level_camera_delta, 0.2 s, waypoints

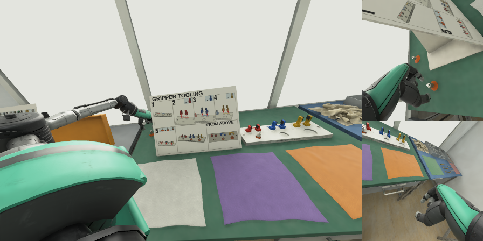R 440 290 -64, 1 100 0, 75 0 66, 15, tips 15 26 124, 15 69 125, 6 43 74, -10 41 66, -21 39 60. L -249 396 598, -14 98 16, -92 -7 -38, 23, tips 15 -20 125, 15 -73 126, 7 -43 74, -10 -40 66, -21 -39 60. Base. Head 49 26. Camera 1281, -7 53 85, 99 12 0

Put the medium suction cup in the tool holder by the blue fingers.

R500500500500500500499t500499500i500500500m500500500r500500499l501500500 L501505501500501500501t500500500m499499499r500500499l500500500 B500500500
